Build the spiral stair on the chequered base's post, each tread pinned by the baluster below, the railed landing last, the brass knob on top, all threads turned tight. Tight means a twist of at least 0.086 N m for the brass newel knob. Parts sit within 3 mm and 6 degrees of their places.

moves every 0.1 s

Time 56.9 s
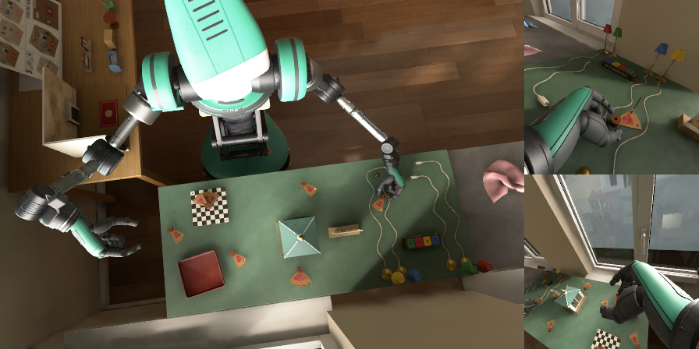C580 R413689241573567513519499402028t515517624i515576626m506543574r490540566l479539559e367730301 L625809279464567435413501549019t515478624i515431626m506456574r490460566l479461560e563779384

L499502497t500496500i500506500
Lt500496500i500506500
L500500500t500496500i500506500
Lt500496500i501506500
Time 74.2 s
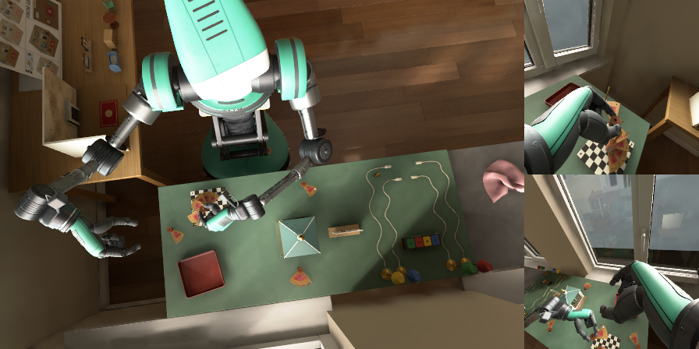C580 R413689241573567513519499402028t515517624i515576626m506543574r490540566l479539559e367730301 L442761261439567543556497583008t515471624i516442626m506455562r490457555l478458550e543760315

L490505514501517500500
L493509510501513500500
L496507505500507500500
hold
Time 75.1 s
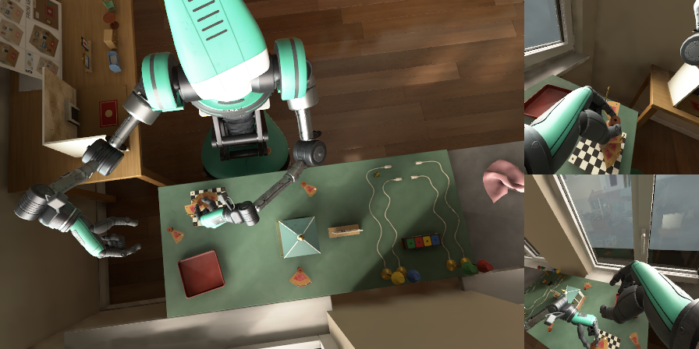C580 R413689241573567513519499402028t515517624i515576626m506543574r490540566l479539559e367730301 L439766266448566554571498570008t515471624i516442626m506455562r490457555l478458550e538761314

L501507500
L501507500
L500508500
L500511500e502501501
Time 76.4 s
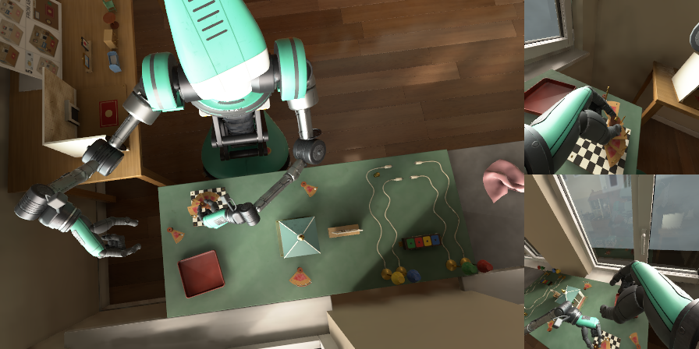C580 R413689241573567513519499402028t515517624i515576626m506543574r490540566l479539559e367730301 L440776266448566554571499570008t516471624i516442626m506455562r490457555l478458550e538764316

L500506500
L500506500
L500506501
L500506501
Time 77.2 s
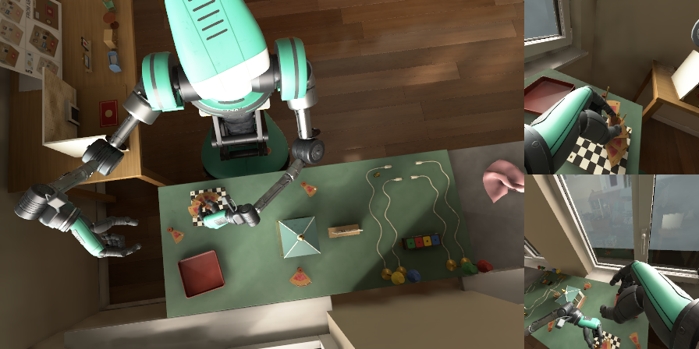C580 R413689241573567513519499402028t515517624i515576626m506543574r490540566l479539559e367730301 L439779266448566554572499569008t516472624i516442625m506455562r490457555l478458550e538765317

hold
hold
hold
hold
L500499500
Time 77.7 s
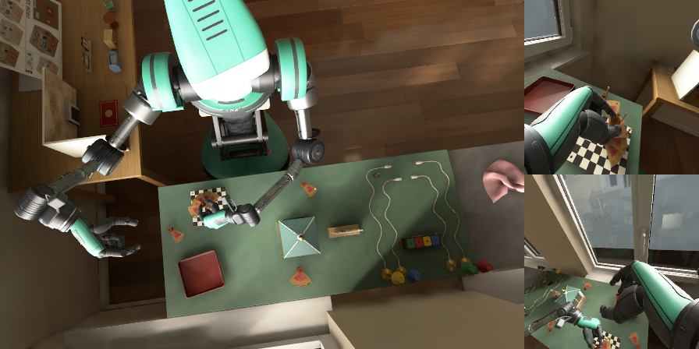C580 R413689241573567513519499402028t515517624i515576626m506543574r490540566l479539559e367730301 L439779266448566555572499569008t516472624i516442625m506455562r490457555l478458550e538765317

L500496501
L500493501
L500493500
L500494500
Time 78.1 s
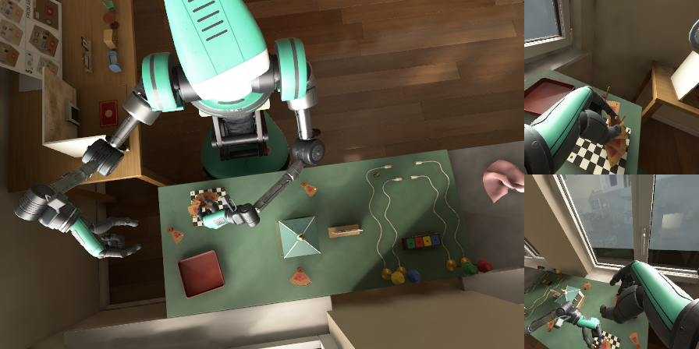C580 R413689241573567513519499402028t515517624i515576626m506543574r490540566l479539559e367730301 L439777266449566555572499569008t515472624i516442626m506455562r490457555l478458550e538765316

hold
hold
hold
hold
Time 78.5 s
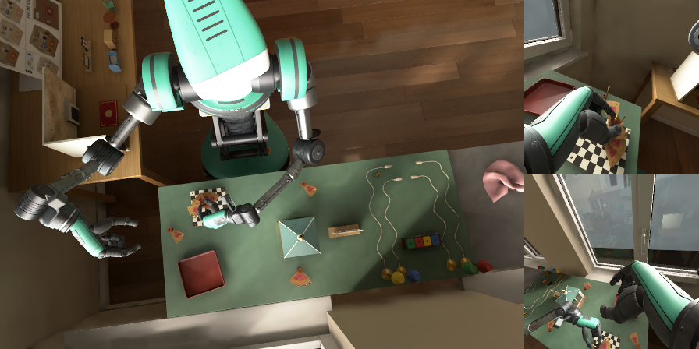C580 R413689241573567513519499402028t515517624i515576626m506543574r490540566l479539559e367730301 L439777266448566555572499569008t515472624i516442626m506455562r490457555l478458550e538764316

L500502500
L500504500i503516494
L500506500
L500505500
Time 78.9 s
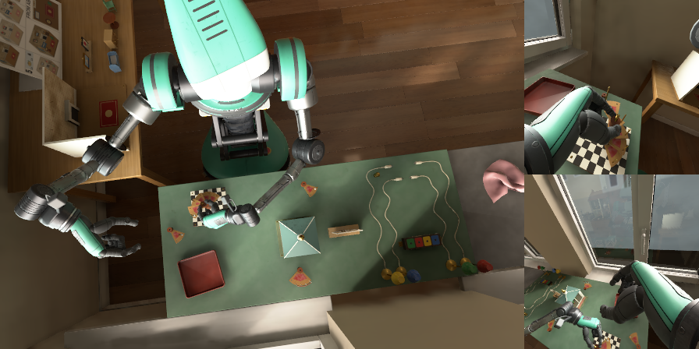C580 R413689241573567513519499402028t515517624i515576626m506543574r490540566l479539559e367730301 L439778266448566555572499569008t515472624i516442626m506455562r490457555l478458550e538765316

L500505500
L500505501
L500506501
L500507500
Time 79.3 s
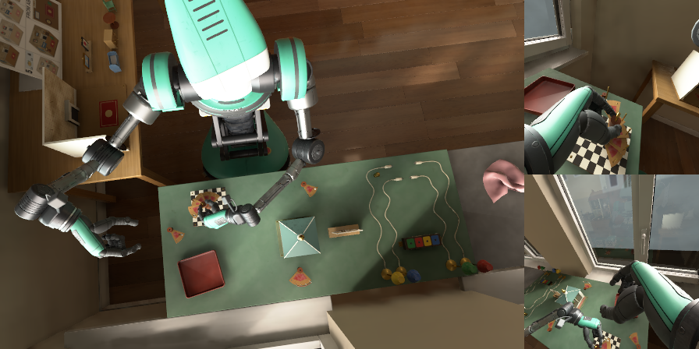C580 R414689241573567513519499402028t515517624i515576626m506543574r490540566l479539559e367730301 L439779266448566554572500569008t516472624i517442626m506455562r490457555l478458550e538766317

L500500500
L499497500t501481494
hold
hold
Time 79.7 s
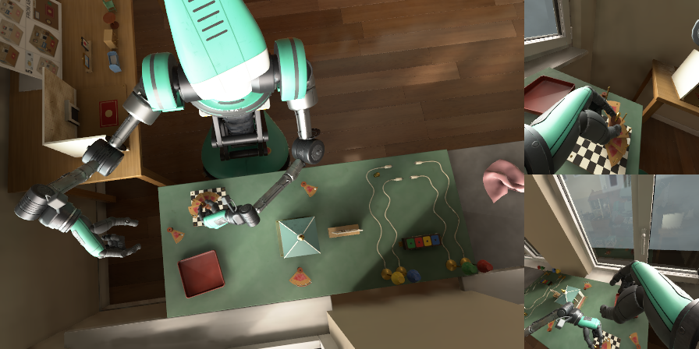C580 R413689241573567513519499402028t515517624i515576626m506543574r490540566l479539559e367730301 L439780266449566555572499569008t516472624i516442626m506455562r490457555l478458550e537766317

hold
L500499500
Lt502479493i503518493
L500497500i503519492
hold
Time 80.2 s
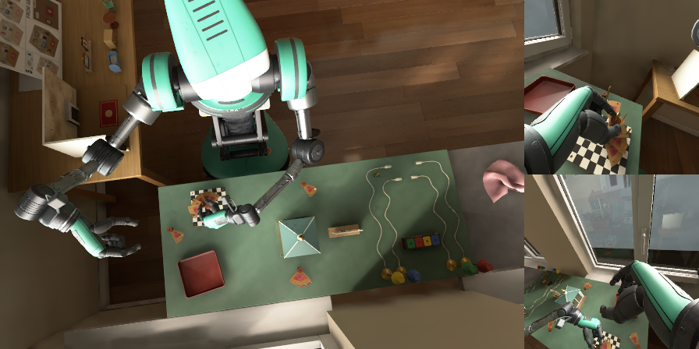C580 R413689241573567513519499402028t515517624i515576626m506543574r490540566l479539559e367730301 L439779266449566555572499569008t516471624i517442626m506455562r490457555l478458550e538765317

L499500500
L499504500
L499506500
L500506500
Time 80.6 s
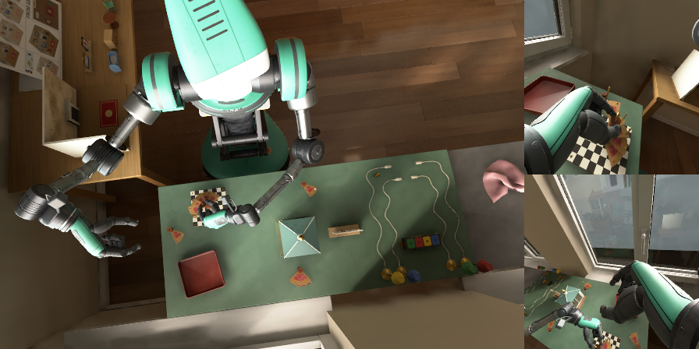C580 R413689241573567513519499402028t515517624i515576626m506543574r490540566l479539559e367730301 L439780266448566555572499569008t516472624i517442626m506455562r490457555l478458550e537766317

L500506500500499499500
L500506500
L500506500
L500506500
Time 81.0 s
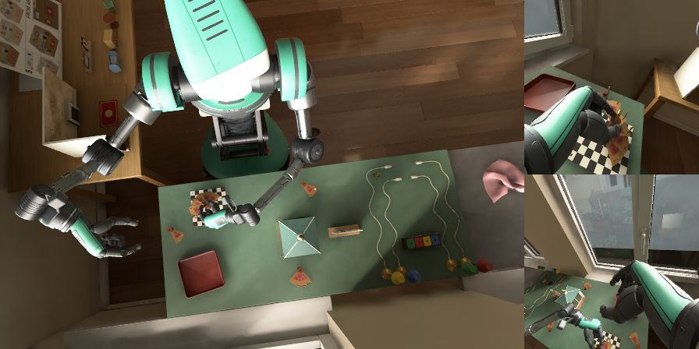C580 R413689241573567513519499402028t515517624i515576626m506543574r490540566l479539559e367730301 L439782266449566554571498570008t516472624i517442626m506455562r490457555l478458550e537766318

L499506500
L500506500
L500506500500499500500
L500506500
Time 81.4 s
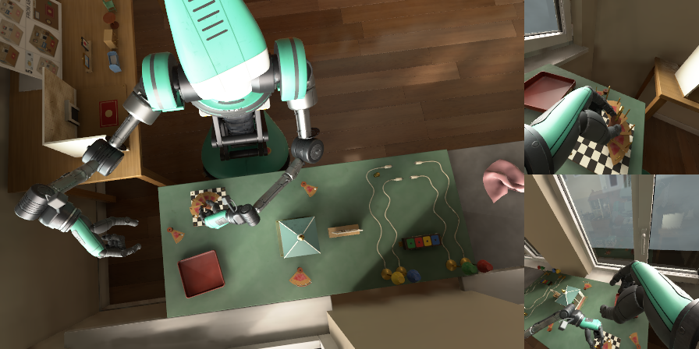C580 R413689241573567513519499402028t515517624i515576626m506543574r490540566l479539559e367730301 L439785266448566554571498570008t516472624i517442626m506455562r490457555l478458550e537767318

L500506500
L500506500
L499505500t503479493i502518493
L500505500
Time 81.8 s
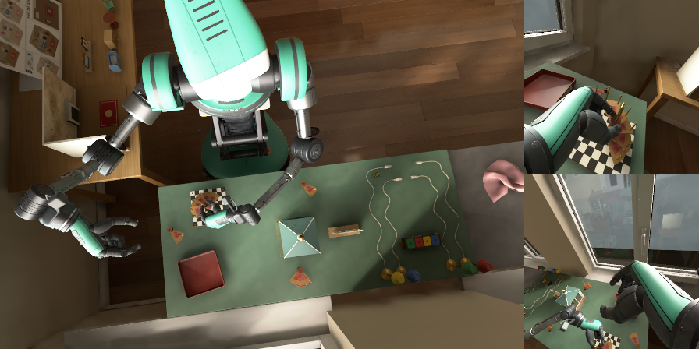C580 R413689241573567513519499402028t515517624i515576626m506543574r490540566l479539559e367730301 L439787266448566554571498570008t516472624i517442625m506455562r490457555l478458550e537768319

L500505500
L500505500
L499504500
hold
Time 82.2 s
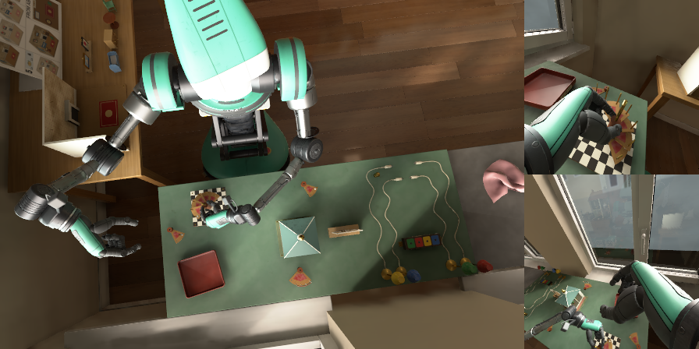C580 R413689241573567513519499402028t515517624i515576626m506543574r490540566l479539559e367730301 L439789266448566554571498570008t517472624i516442626m506455562r490457555l478458550e537768319

hold
L500501500t501486496i502512496
L500500500t500497499i500503499
L500500499500500500500t500501500i500499500
Lt500501500i500499500
Lt500501500i500498500
Lt500501500i500497500
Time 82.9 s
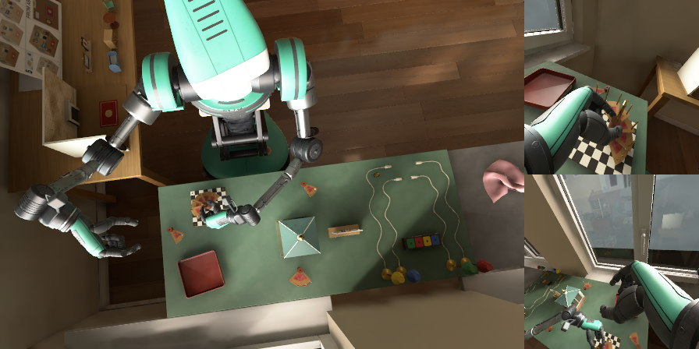C580 R413689241573567513519499402028t515517624i515576626m506543574r490540566l479539559e367730301 L439789265448566554571499570012t517475624i516441626m506455562r490457555l478458550e537768319

Lt499505500i499490500m500500502r500501502l500501501
Lt499505500i499488500m500501507r500504504l501502505
L500500501t499503500i499488500m500501505r500501505l500501504
Ri500501500 Lt499499500i499492499m500502505r500501503l500500504
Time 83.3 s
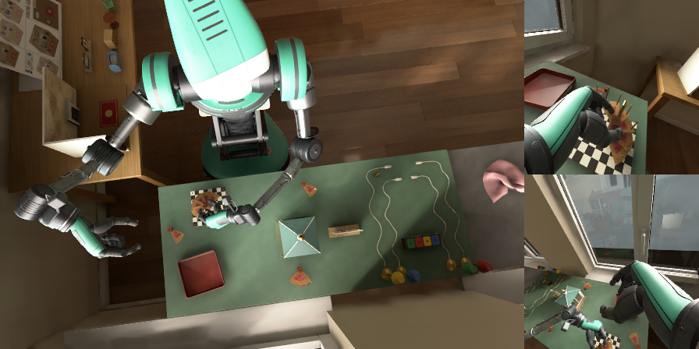C580 R413689241573567513519499402028t515517624i515576626m506543574r490540566l479539559e367730301 L439789266448566554571499570022t516479624i515429625m506456568r490459560l478460555e537768319

R507505501500501500500t501495500i500505500 L504495496t499503500i499489499m500500506r500499504l501501504
R518513503500502500500 L511486489t499504500i499488499r500500504
R530523505500503500500t500496500 L520477483i500494500l501501503
R538529506500504500500 L528470481500499500500i501502501r500500502
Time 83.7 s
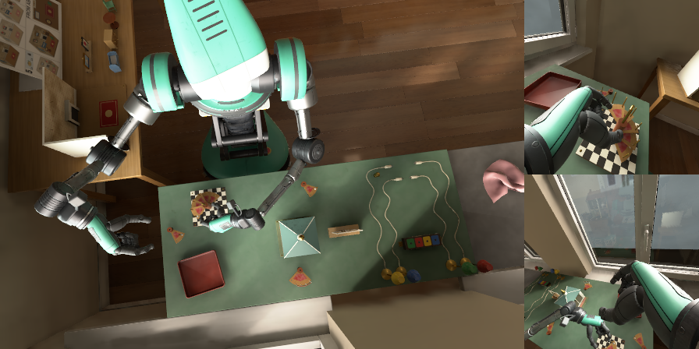C580 R422696242573568511516499401034t515513624i515581626m506543574r490540566l479539559e367735302 L445783261448566554571499571030t515482624i515419624m506456573r490459564l479461559e538766318

R544534506500504500500 L537467485500498500500i501505501m500500501r500500502
R547536507500504500500 L544467492499496500500r500501501
R549537508500505500500 L549469498499495500500r500501501
R549537509500505500500 L551470502500495501500e536491512
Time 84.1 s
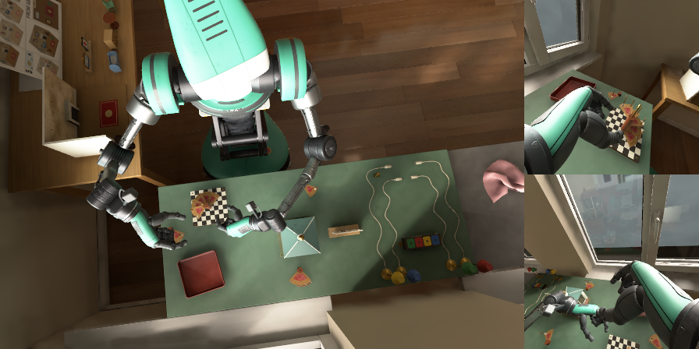C580 R439709244573568507510499401034t515512624i515581626m506543574r490540566l479539559e369746305 L460771257445567550567499574028t515483624i515423625m506456574r490460566l479461559e548762318

R548537511500505499500 L552475505500496501500e537491515
R547538512500505499500 L554483508500496500500
R546539514500505500500 L555491513500495500500
R546539515500505500500 L555495517500495500500
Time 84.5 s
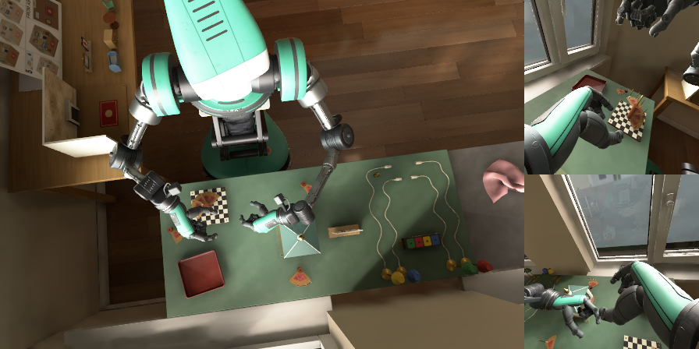C580 R460727249574568501502499400035t515512624i515581626m506543574r490540566l479539559e373755307 L485763261441567545561500579028t515483624i515423625m506456574r490460566l479461559e564760327

R546539516500505500500 L555499521500496500500
R545539516500505500500 L554500524501496500500
R544539517500505500500 L552501527501496500500
R543540520500505500500 L551502529500496500500
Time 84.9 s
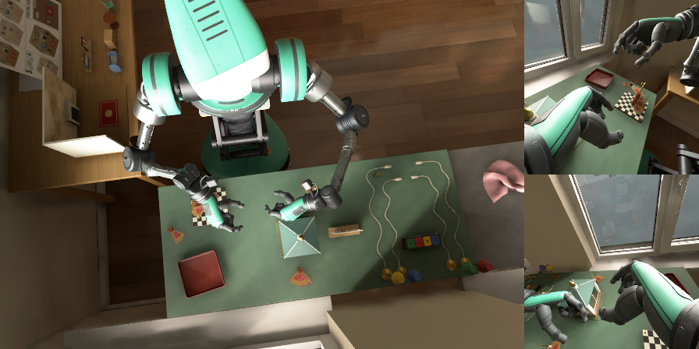C580 R477741254574567496496499400035t515512624i515581626m506543574r490540566l479539559e381764308 L504763270439568541556500583028t515483624i515423625m506456574r490460566l479461559e578758344

R541540523500505500500 L550504531500497500500
R540540525500506500500 L548507533500497500500
R538538525500506500500 L545508533500497500500
R535536524500505500500 L542508531500497500500
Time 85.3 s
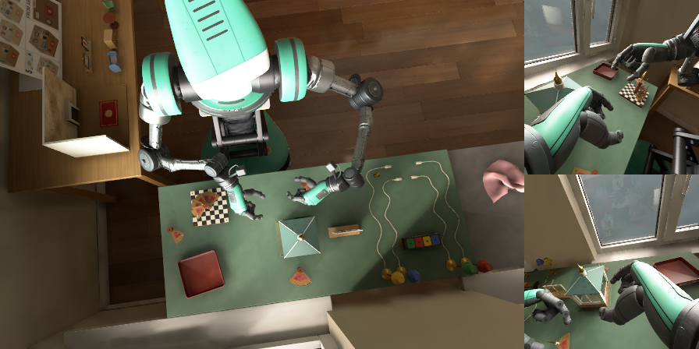C580 R495760265573567490487500401035t515512624i515581626m506543574r490540566l479539559e392773312 L525766284437568537551501586028t515483624i515423625m506456574r490460566l479461559e588749364

R533534523500504500500 L538508528500498500500
R534536525500505500500e524516514 L535507526501498500500e502491535
R536539528499505500500e526515516 L532507524501498501500e494509530
R536540532499505500500e527516519 L528506520500498501500
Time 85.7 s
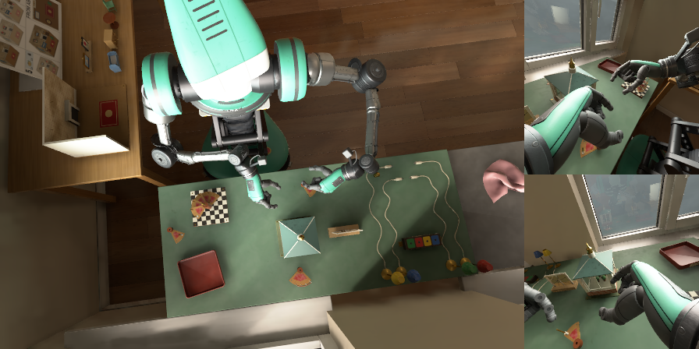C580 R509775275572567485481499402035t515512624i515581626m506543574r490540566l479539559e402780318 L539768294436568535549501587028t515483624i515423625m506456574r490460566l479461559e590744379

R535540533500505500500e527516521 L522505516500499500500
R533540533500505500500e528513522 L512503509
R532539532500505500500e527511522
R528536529500505500500e525508520
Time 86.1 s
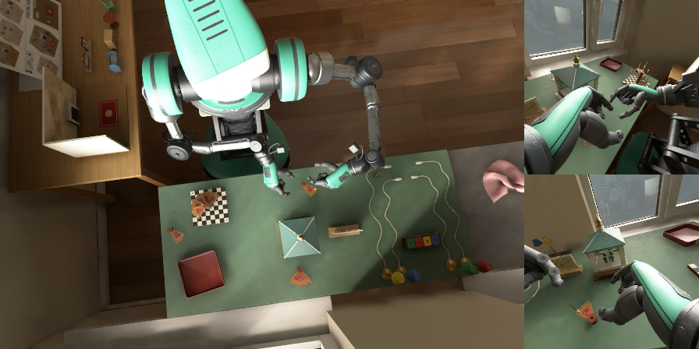C580 R523791288571567480474499404035t515512624i515581626m506543574r490540566l479539559e413786327 L543769297436568535548501588028t515483624i515423625m506456574r490460566l479461559e588747384

R523533523500504500500
R515529515
R508524508
R502513503
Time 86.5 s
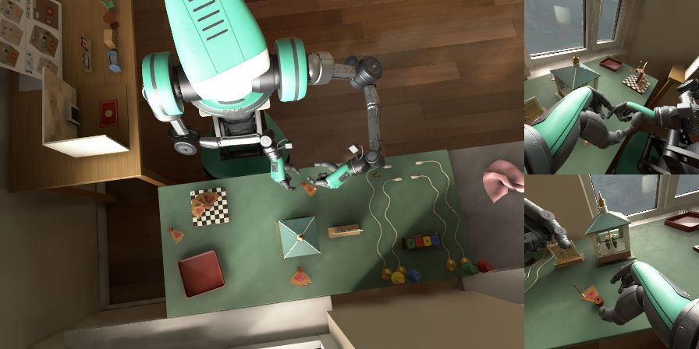C580 R529803294570567478471499404035t515512624i515581626m506543574r490540566l479539559e419788333 L543770297436568535548500588028t515483624i515423625m506456574r490460566l479461559e588747384

R500504501
hold
hold
R504504499t500505500i500496500
R509510498t500506500i500495500
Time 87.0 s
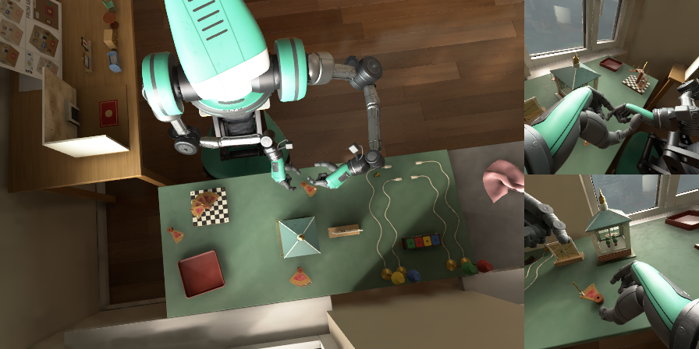C580 R530804294570568478471499404031t515515624i515579626m506543574r490540566l479539559e419788333 L543769297436568535548500588028t515483624i515423625m506456574r490460566l479461559e588747384

R513513497i500495500
R514514496t500504500i500495500e512498498
R513513496t500504500i500494500e511496494
R510511497i500495500e510495492
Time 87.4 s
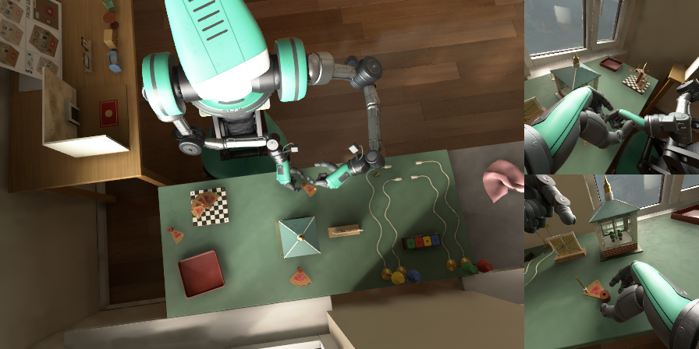C580 R535810292570568478471499404023t515520624i515572626m506543574r490540566l479539559e424787333 L543769297436568535548500588028t515483624i515423625m506456574r490460566l479461559e588747384

R507507498t500504500i500494500e507495492
R505504499t500504500i500494500e505496492
R503502499t500504500i500494500e503496491
Rt500504500i500494500e502496492
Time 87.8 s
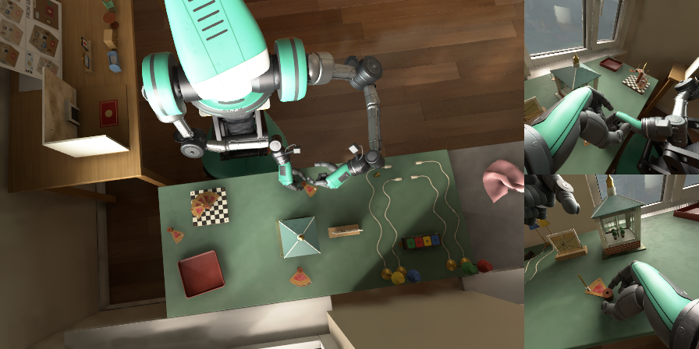C580 R537812291570568478471499404015t515524624i516565626m506543574r490540566l479539559e426785329 L543770297436568535548500588028t515483624i515423625m506456574r490460566l479461559e588747384

Rt500504500i500494500
Rt500504500i500494500
Rt500504500i501493500
Rt500503499i501495498
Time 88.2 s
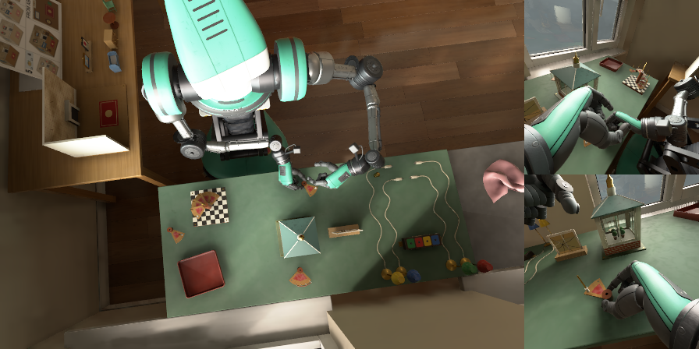C580 R537812291570568478471499404010t515527625i516560627m506543574r490540566l479539559e426784328 L543770297436568535548500588028t515483624i515423625m506456574r490460566l479461559e588747384

Rt500510497i501490496m500500498r500500498l500500499
Rt501516495i502485494m500500497r500500497l500500497
Rt502518495i503484494m500500497l501500497
Rt502518495m500500497r500500497
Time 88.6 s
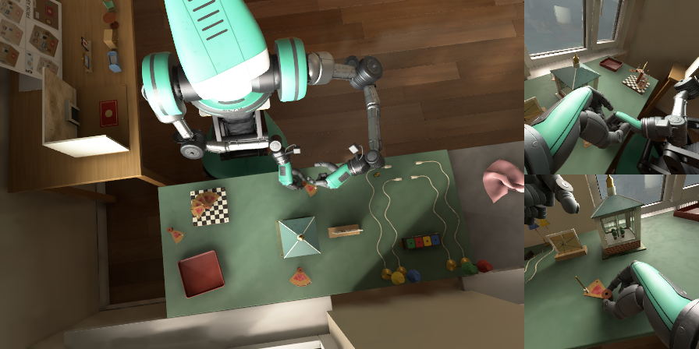C580 R537812291570568478471499404008t515528624i516559625m506544571r490540563l479539557e426784328 L543770297436568535548500588028t515483624i515423625m506456574r490460566l479461559e588747384

R500498501i503483494m500500497r500500497l501501498 L500498501
R500489503t502517495m500500497l500500498e501496491 L499491505
R500478506m500500497r500500497l500500498e502492483 L498483509
R499473512m500500497l500500498e503489479 L498480511
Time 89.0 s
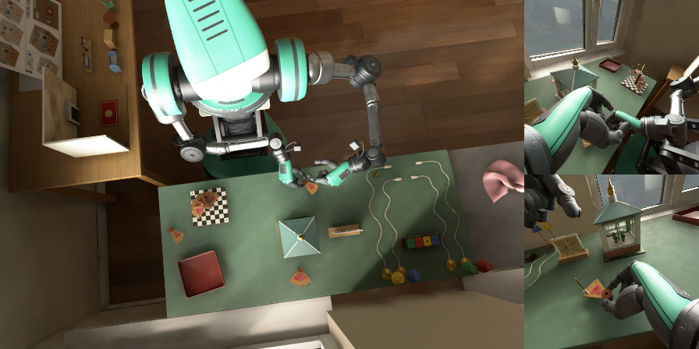C580 R537806293570567478471499404008t515529624i517559626m506544567r491540560l479540554e426783325 L543765300436568535548500588028t515483624i515423625m506456574r490460566l479461559e588748385

R498474517m500500497r500501497l500501498e504491486 L499481510
R497479518e504496494 L499489506
R498484516m500501497l500501498e503499501
R499492510r499501499e502501502 L500500501
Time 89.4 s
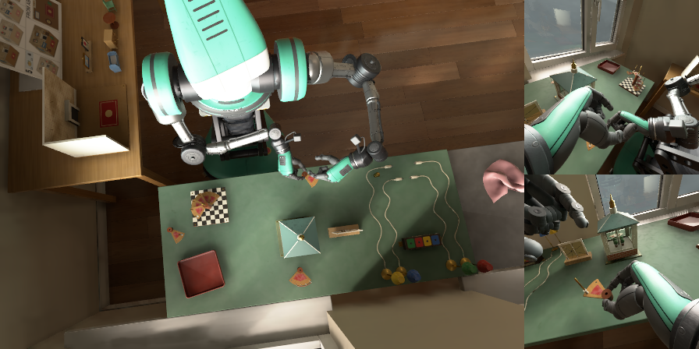C580 R536798300570568478471499404008t515529624i517559626m506544564r491541557l479541552e427781321 L543761302436568535548500588028t515483624i515423625m506456574r490460566l479461559e587748387

Re502500501 L500499500
L500500500
Rt503517495r500501499l500501499
hold
